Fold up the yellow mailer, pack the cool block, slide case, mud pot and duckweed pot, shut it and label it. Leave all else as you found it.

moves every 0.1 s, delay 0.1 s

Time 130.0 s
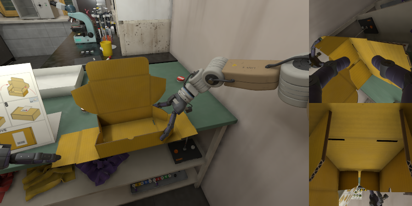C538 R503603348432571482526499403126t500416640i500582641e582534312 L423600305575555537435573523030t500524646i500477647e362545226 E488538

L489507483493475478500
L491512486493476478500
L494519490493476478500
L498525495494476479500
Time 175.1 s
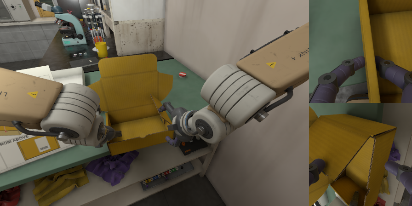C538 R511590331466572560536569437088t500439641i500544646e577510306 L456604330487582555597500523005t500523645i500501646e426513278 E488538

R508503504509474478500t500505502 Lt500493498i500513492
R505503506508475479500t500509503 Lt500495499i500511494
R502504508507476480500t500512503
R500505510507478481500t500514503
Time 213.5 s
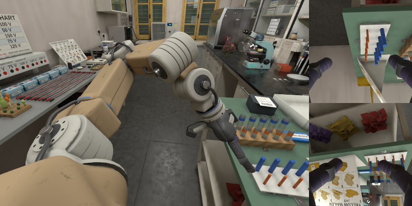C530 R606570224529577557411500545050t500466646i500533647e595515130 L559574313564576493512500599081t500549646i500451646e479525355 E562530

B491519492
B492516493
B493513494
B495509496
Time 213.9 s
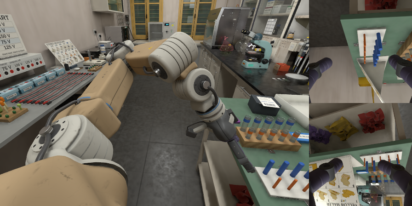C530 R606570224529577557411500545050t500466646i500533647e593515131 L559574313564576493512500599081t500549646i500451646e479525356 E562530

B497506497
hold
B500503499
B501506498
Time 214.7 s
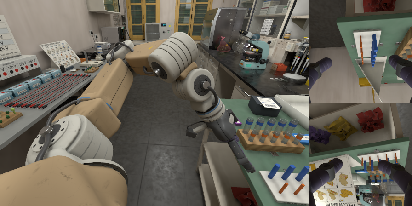C530 R606570224529577557411500545050t500466646i500533647e594515130 L558574313564576493512500599081t500549646i500451646e478525355 E562530

B506535486
B507541484
B508546482
B509550480
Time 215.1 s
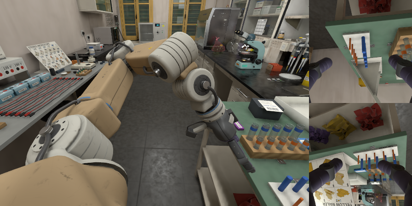C530 R606570224529577557411500545050t500466646i500533647e593515131 L559574313564576493512500599081t500549646i500451646e478525357 E562530

B510554478
B511559476
B511562475
B512564475
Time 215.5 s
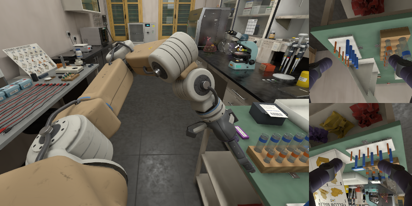C530 R606570224529577557411500545050t500466646i500533647e593515131 L559574313564576493512500599081t500549646i500451646e479525356 E562530

B513568473
B513570472
B513569472
B513570472
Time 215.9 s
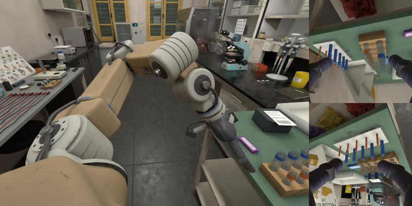C530 R606570224529577557411500545050t500466646i500533647e593515130 L559574313564576493512500599081t500549646i500451646e479525356 E562530

B513572471
B513570472
B513572471
B513570472
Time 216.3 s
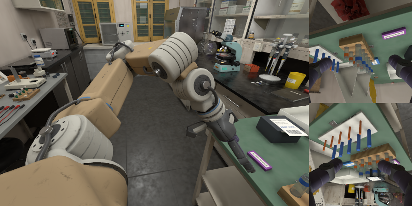C530 R606570224529577557411500545050t500466646i500533647e595515128 L559574313564576493512500599081t500549646i500451646e478525352 E562530

B513568473
B512565474
B511563475
B511559477
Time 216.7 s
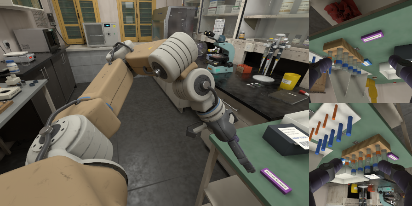C530 R606570224529577557411500545050t500466646i500533647e595515128 L559574313564576493512500599081t500549646i500451646e478525353 E562530

B510555478
B509552479
B508547481
B507541484
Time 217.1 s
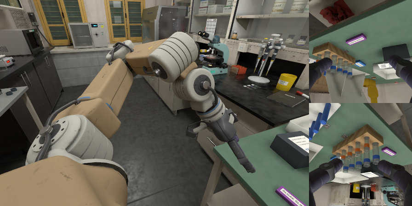C530 R606570224529577557411500545050t500466646i500533647e593515130 L559574312564576492512500599081t500549646i500451646e479525356 E562530

B507537485
B506530488
B504525490
B503519492
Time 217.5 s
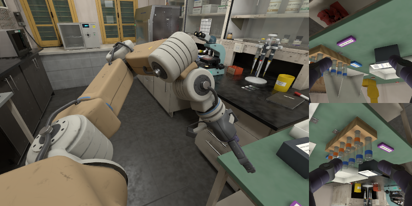C530 R606570224529577557411500545050t500466646i500533647e594515129 L559574312564576492512500599081t500549646i500451646e479525354 E562530

B502513495
B501507497
hold
hold
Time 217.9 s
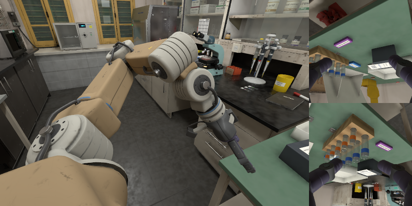C530 R606570224529577557411500545050t500466646i500533647e593515130 L559574312564576493512500599081t500549646i500451646e479525356 E562530

hold
E493500
E472503
E441507
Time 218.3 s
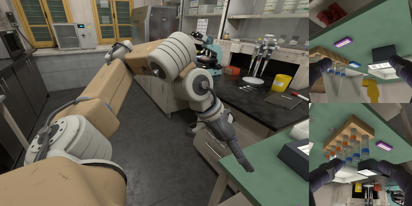C530 R606570226528577558410500544050t500466646i500533647e594515132 L557574314564576494510500599081t500549646i500451646e476525356 E561530

E408511
E380515
E363517
E357518
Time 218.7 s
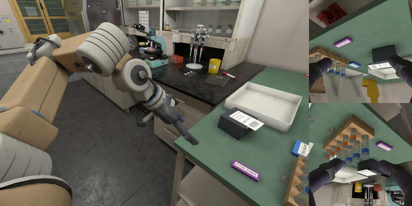C533 R597569267503577564400500505050t500466646i500533647e623513176 L518573329562576519470500595081t500549646i500451646e427524336 E538533

E362517
E381515
E409511
E445507
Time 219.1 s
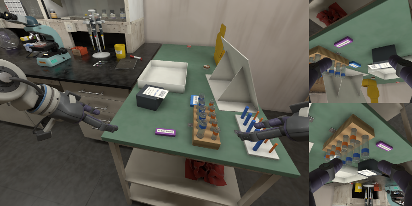C537 R559567313468577555414500450050t500466646i500533647e630512252 L459571321541576550423500564081t500549646i500451646e378522278 E505537

hold
hold
hold
hold
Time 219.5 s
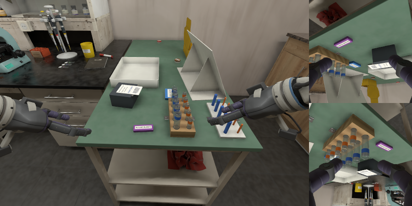C538 R546567320460577550421500438050t500466646i500533647e625511269 L446570315534576555415500553081t500549646i500451646e373522261 E497538

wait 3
B505501507
B515503521
B525505535
B532506545
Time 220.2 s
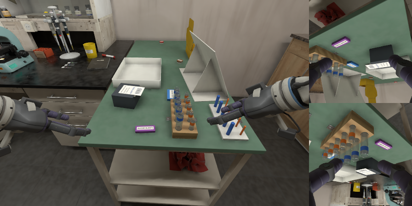C538 R546566321460576551421500438050t500466646i500533647e625511271 L446570315534576555415499552081t500549646i500451646e372522262 E497538

B535506552
B536507553
B534507548
B529505541
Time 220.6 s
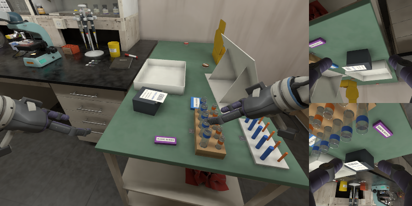C538 R546567320460577550421500438050t500466646i500533647e625511269 L446571315534577555415500553081t500549646i500451646e372522260 E497538

B519503527
B508501512
hold
hold
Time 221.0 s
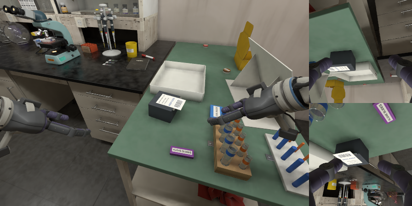C538 R546566320461577550421500438050t500466646i500533647e626511268 L446571314534576555415500553081t500549646i500451646e373521259 E497538

hold
hold
hold
hold
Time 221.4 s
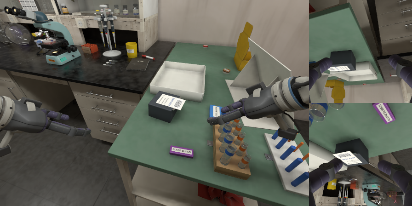C538 R546567320460577550421500438050t500466646i500533647e625511269 L446571315534576555415500553081t500549646i500451646e373522260 E497538

hold
R508496514499487487500t500488500i500512500 L513504501500507500500t500493499i500506500
R515493530499474474500t500480500i500521500 L526509503500514500500
R517493536498469471500i500519500 L531510504500516499500t500493500
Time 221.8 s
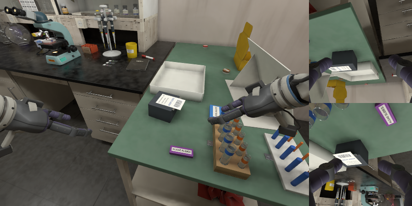C538 R549566325465582545431510428060t500461646i500538647e621508273 L450572316538577552419500559075t500545646i500454646e374523264 E497538

R518494535498467472500 L531509503501516499500t500501500i500505500
R518495535499465473500e454473517 L532509502501516499500t500500501i500502500
R518496534499464475500e449473514 L531510502500516499500t500493499i500511499
R519497535500463477500e447482516 L531510502500516499500t500499500i500501500
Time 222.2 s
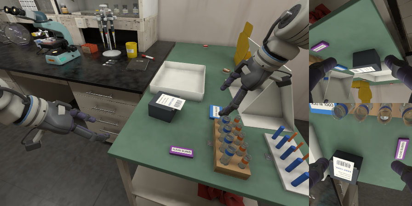C538 R556565338480593529476524406089t500447646i500553647e608501278 L462576317548576543433500574068t500543646i500458646e378526270 E497538

R519499536500462479500e447494519 L531510503501516499500t500492499i500513499
R520501536501462480500 L531509503501516499500t500502501i500497501
R519503535502460480500 L532510503501516499500t500502500
R518505533504460481500e462518519 L531510503501516499500
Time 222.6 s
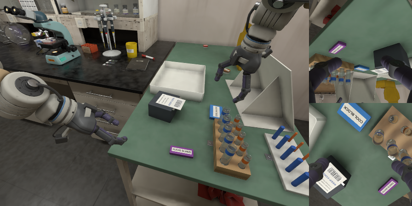C538 R564565354496598521538521410090t500446646i500553647e586497286 L476581318558576530453501588053t500537646i500466646e386531278 E497538

R518506532505460481500e471526520 L532509503500516499500
R518508530505461482500e480526517 L532509503500515499500
R517510528505463483500e490523513 L532510503501516499500
R511518516504477489500e503519510 L531510503501516500500
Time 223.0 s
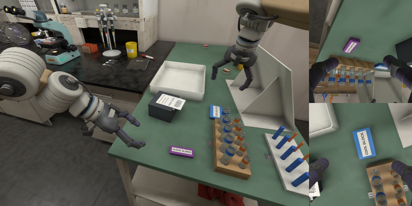C538 R572568368507596527586507450090t500446646i500553647e573505293 L491586319564575515476501597063t500541646i500461647e397534285 E497538

R504527503e512517508 L532509503501516500500
R501531497e516516506 L531509503501515499500
R499533496 L532510504500515499500
R499531496501500500500 L531510504500515499500
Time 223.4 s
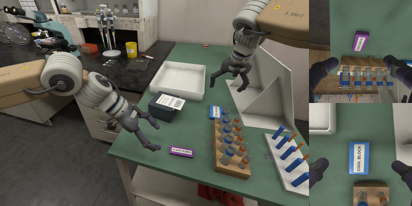C538 R575579373511594532595500468090t500446646i500553647e577512296 L504591321566575499501500600064t500541646i500460647e411536291 E497538

R499529496 L528509503501514499500
R499518497e503516505 L518504501501509500500
R500504498 L505500499501502500500
R499499497
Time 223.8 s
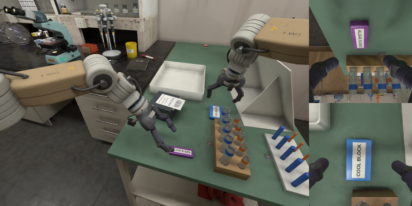C538 R574591372511594533595500468090t500446646i500553647e582517297 L516595322565574486521501598064t500541646i500460647e428535294 E497538

hold
hold
hold
L499499499
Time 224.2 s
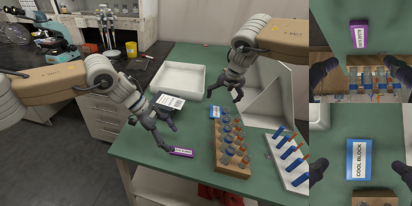C538 R574591372510594533595500468090t500446646i500553647e583517297 L516595322566574486521500598064t500541646i500460647e428535294 E497538

L499499500
hold
hold
L499499498
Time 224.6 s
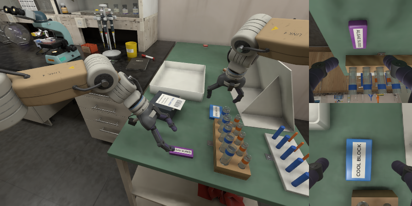C538 R574591372510594533595500468090t500446646i500553647e583517297 L516595323566574486520500598064t500541646i500460647e428535294 E497538

hold
R499507498 L503506497
R498523499500499500500 L509519495
R499532500 L512526494500499500500
R499532499 L511524494
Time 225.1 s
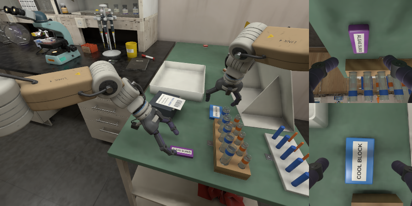C538 R574598373510594532595500469090t500446646i500553647e583520298 L519601322566574486520500598064t500541646i500460647e430538294 E497538

R499526499 L509519495
R499521498 L509517495
R499514498 L506511497
R499506498 L502505498
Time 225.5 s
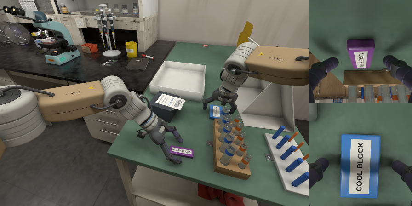C538 R574609373510594532595500469090t500446646i500553647e583527300 L523610320565574487520500598064t500541646i500460647e434544294 E497538

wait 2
Li500499500
hold
R499499498t500508500i500496500 Lt500495500i500505500
R499500498
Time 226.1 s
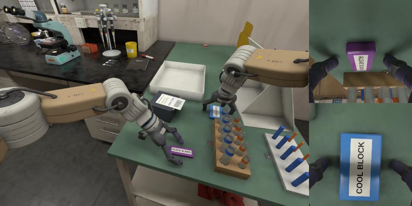C538 R574610373510594533595500469090t500446646i500553647e584528300 L524611320566574487520500598064t500541646i500460647e435545294 E497538

R499501498t500506500i500495500 Lt500495500
Rt500501500i500495500 Lt500495500i500505500
Lt500495500i500505500
Rt500496500i500498500 Lt500495500i500505500
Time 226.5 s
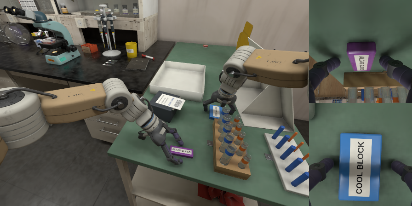C538 R574610373511594533595500469082t500453646i500552646e583528300 L524611320566574487520500598053t500533646i500464647e435545294 E497538

Rt500503500i500489500 Lt500495500i500505500
Rt500510500i500479500 Lt500495500i500505500
R499496498t500516499i500472498 L500495499t500495500i500505500
R499487498t500516498i500474497 L500487499t500495500i500506500
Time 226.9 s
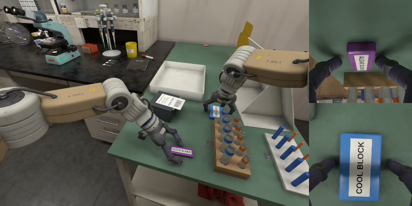C538 R574610373510594532595500469059t500461646i500537646e583528300 L524610320565574487520500598043t500527646i500468647e435545294 E497538

R500475498t500518497i500477495 L497477499t500495500i500506500
R499465497t500519496i500479495 L491470499t500495500i500506499
R499459498 L487466500t500495500i500506499
R499458498i500478495 L485464501t500495500i500506500
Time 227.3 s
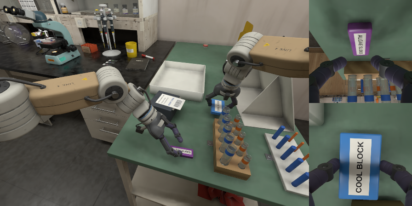C538 R574597373510594533595501469052t500465646i500533646e583521298 L521599321566574487519500598030t500521646i500474646e431538294 E497538

R499458498 L484464501t500495500
R499457498 L484463501t500495500i500504500
R499458498 L484463502t500495500i500505500
R500458497 L485463502t500496500i500505500
